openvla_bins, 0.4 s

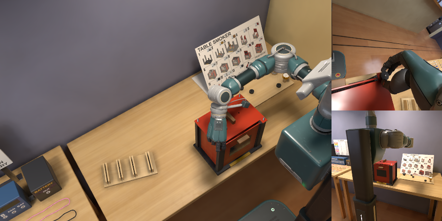R 226 140 1395, 9 59 80, -13 81 -58, 15, tips 11 32 124, 25 62 125, 5 62 125, -10 42 56, -22 42 51. Base. Camera 1477, -9 -58 -81

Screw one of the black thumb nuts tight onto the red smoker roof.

128 129 128 130 142 147 0 129 126 129 128 129 129 128 128 128 128 128 128 128 128 128 128 128 128
